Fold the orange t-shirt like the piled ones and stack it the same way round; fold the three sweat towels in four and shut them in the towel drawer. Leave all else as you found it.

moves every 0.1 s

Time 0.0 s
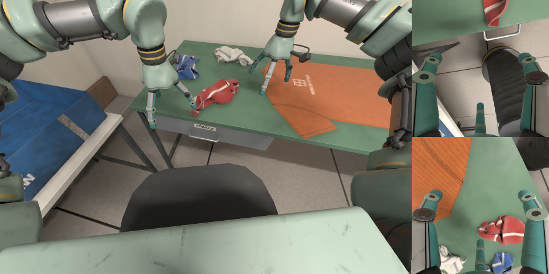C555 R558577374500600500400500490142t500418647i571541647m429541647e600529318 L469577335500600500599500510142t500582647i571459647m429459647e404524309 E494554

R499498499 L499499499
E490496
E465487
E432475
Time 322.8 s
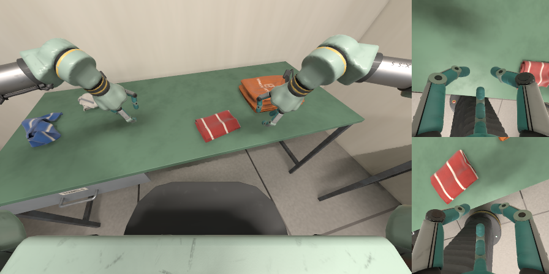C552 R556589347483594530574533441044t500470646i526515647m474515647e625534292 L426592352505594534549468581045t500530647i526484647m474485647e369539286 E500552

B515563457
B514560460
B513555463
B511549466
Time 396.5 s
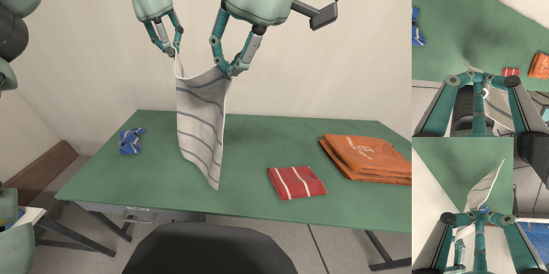C540 R511518326480591536423508437000t500493642i501503640m492503644e585491287 L475518370523593528572465560000t500509644i506501641m499494641e423497305 E505540

hold
hold
hold
hold
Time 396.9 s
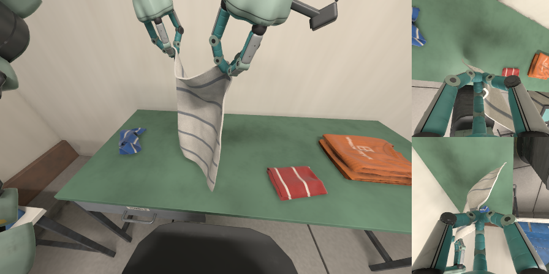C540 R511518326480591536423508437000t500493642i501503640m492503644e585491287 L475518371523593528572465560000t500509644i506501641m499494641e423497305 E505540

hold
hold
hold
hold
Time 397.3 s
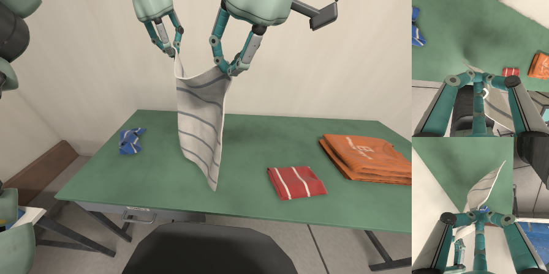C540 R511518326480591536423508437000t500493642i501503640m492503644e585491287 L475518371523593528572465560000t500509644i506501641m499494641e423497305 E505540

hold
hold
hold
hold
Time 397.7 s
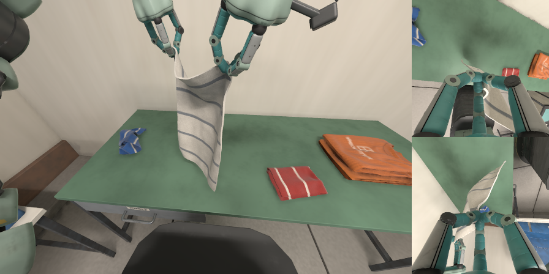C540 R511518326480591536423508437000t500493642i501503640m492503644e585491287 L475518371523593528572465560000t500509644i506501641m499494641e423497305 E505540

hold
hold
hold
hold
B496500500
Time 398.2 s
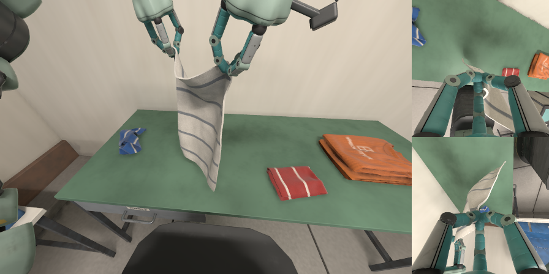C540 R511518326480591536423508437000t500493642i501503640m492503644e585491287 L475518371523593528572465560000t500509644i506501641m499494641e423497305 E505540

B485500500
B470500500
B460500501
B460500501
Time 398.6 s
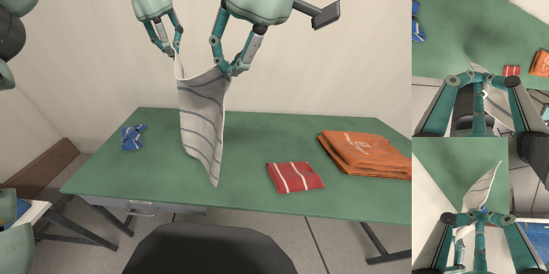C541 R511519325480591535423507437000t500493642i501503640m492503644e585491284 L474519369523593527572465560000t500509644i506501641m499494641e422497302 E505540

R500497494500500500500 B469500500
B485500500
hold
L502507515
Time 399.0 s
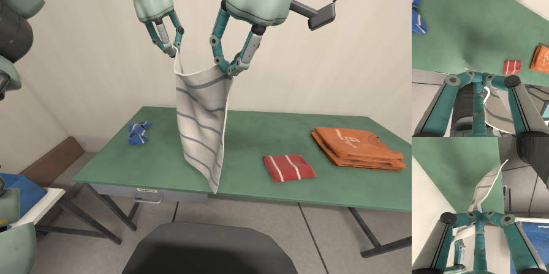C540 R512518327480591536423508437000t500493642i501503640m492503644e586492291 L475518372523593528572464560000t500509644i506501641m499494641e424498310 E505540

hold
hold
hold
hold
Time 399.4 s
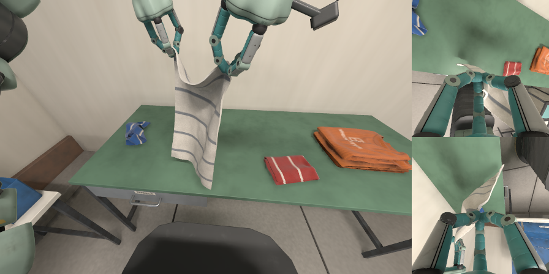C540 R511518325480591535423507437000t500493642i501503640m492503644e585491286 L475518370523593528572465560000t500509644i506501641m499494641e422497304 E505540

hold
hold
hold
hold
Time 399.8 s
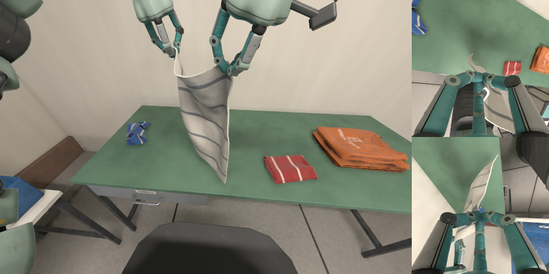C540 R512518327480591535423507437000t500493642i501503640m492503644e585492287 L475519371523593528572465560000t500509644i506501641m499494641e423497306 E505540

hold
hold
R500498497 L500498496
hold
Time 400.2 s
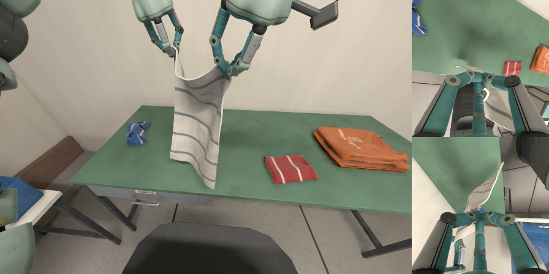C540 R512518326480591535423507437000t500493642i501503640m492503644e585491287 L475518370523593528572464560000t500509644i506501641m499494641e423497306 E505540

hold
hold
hold
hold
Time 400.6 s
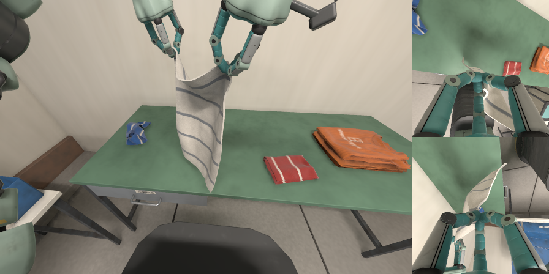C540 R512518326480591535423507437000t500493642i501503640m492503644e585492287 L475519371523593528572465560000t500509644i506501641m499494641e423497305 E505540

hold
hold
hold
hold
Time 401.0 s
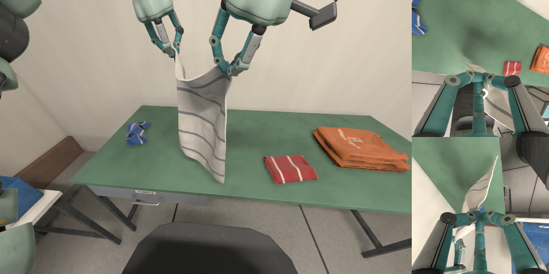C540 R512518326480591535423507437000t500493642i501503640m492503644e585491287 L475518371523593528572465560000t500509644i506501641m499494641e423497306 E505540

hold
hold
hold
hold
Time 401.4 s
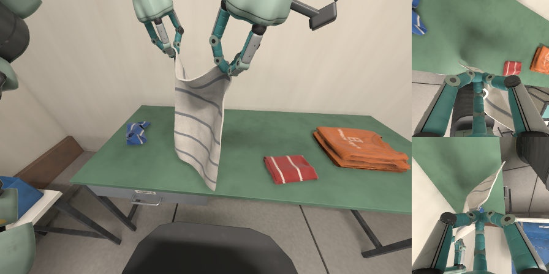C540 R512518326480591535423507437000t500493642i501503640m492503644e585492287 L475518371523593528572465560000t500509644i506501641m499494641e423497305 E505540

hold
hold
hold
hold
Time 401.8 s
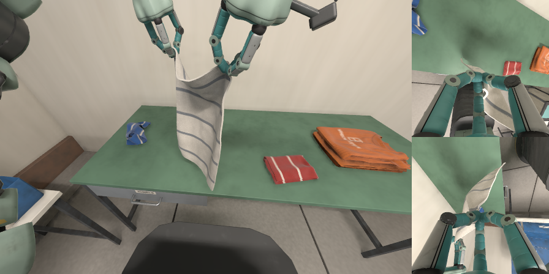C540 R512518326480591535423507437000t500493642i501503640m492503644e585491287 L475518371523593528572465560000t500509644i506501641m499494641e423497306 E505540

hold
hold
hold
hold
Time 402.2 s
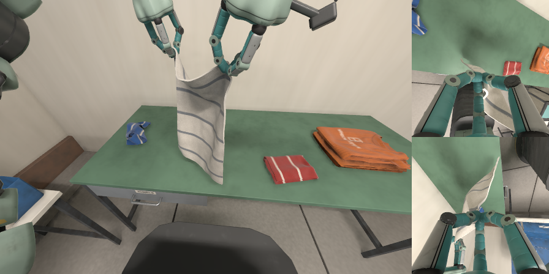C540 R512518326480591535423507437000t500493642i501503640m492503644e585491287 L475518371523593528572465560000t500509644i506501641m499494641e423497306 E505540

hold
hold
hold
hold
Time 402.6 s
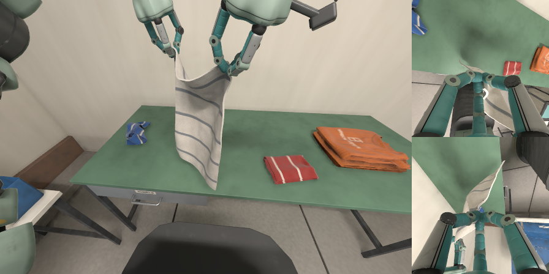C540 R512518326480591535423507437000t500493642i501503640m492503644e585491287 L475518371523593528572465560000t500509644i506501641m499494641e423497305 E505540

hold
hold
hold
hold
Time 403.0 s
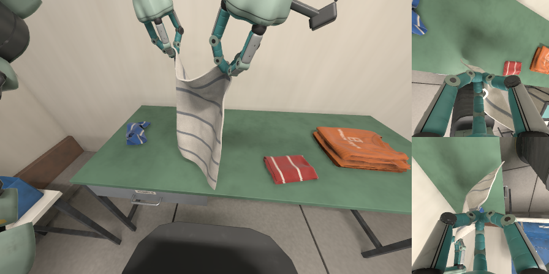C540 R512518326480591535423507437000t500493642i501503640m492503644e585491287 L475518371523593528572465560000t500509644i506501641m499494641e423497305 E505540

hold
hold
hold
hold
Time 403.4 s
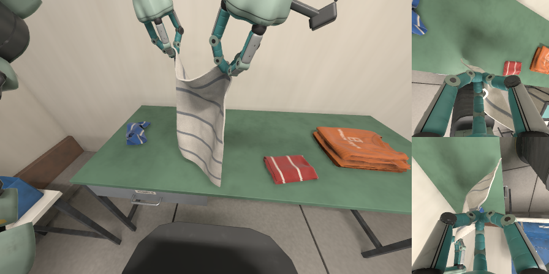C540 R512518326480591535423507437000t500493642i501503640m492503644e585491287 L475518371523593528572465560000t500509644i506501641m499494641e423497305 E505540

hold
hold
hold
hold
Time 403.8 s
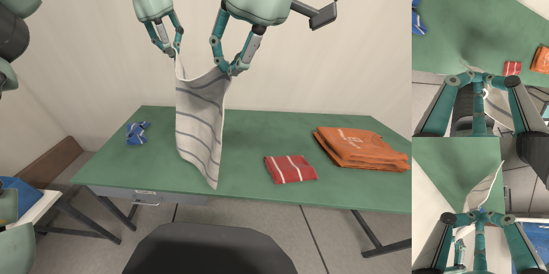C540 R512518326480591535423507437000t500493642i501503640m492503644e585491287 L475518371523593528572465560000t500509644i506501641m499494641e423497305 E505540

hold
hold
hold
hold
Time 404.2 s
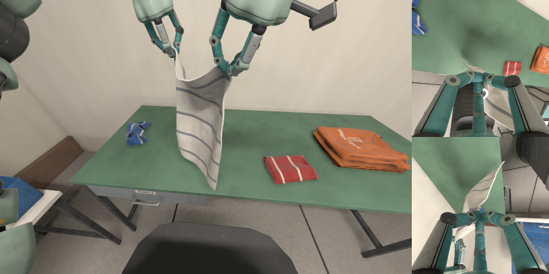C540 R512518326480591535423507437000t500493642i501503640m492503644e585491287 L475518371523593528572465560000t500509644i506501641m499494641e423497305 E505540

hold
R496501497498504502500 L502501500501505501500
R490503497497509504500 L503503503502509503500
R484506496496512505500 L504506505503513504500
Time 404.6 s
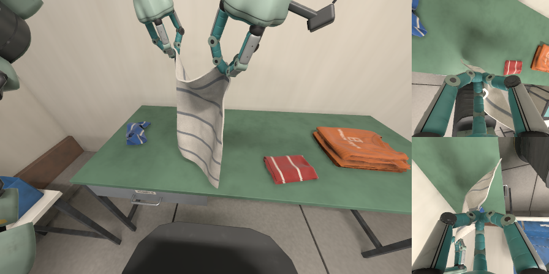C540 R510519326479592534421505439000t500493642i501503640m492503644e584492288 L475519371523593528575465557000t500509644i506501641m499494641e423498306 E505540

R481508497495514506500 L505507506503514504500
R478509496495514506500 L506509507503514504500
R476510496495514506500 L507509508503514504500
R474510495495513506500 L507510509503514504500m524519475
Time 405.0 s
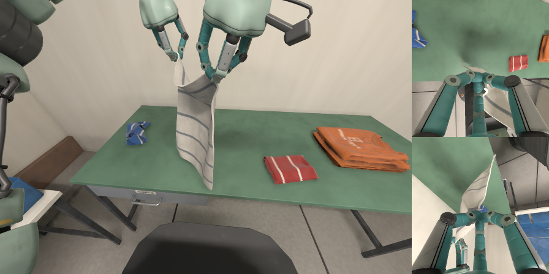C540 R504522325479592532412496453000t500493642i501503640m492503644e580493291 L477522374523594527584467543000t500509644i506501641m499494641e426499308 E505540

R473511495495513506500 L508511509504515504500
R472511495495513506500 L508512509504515504500
R472511495495514506500 L508511509504515504500
R472512495495514506500 L508511509503514504500
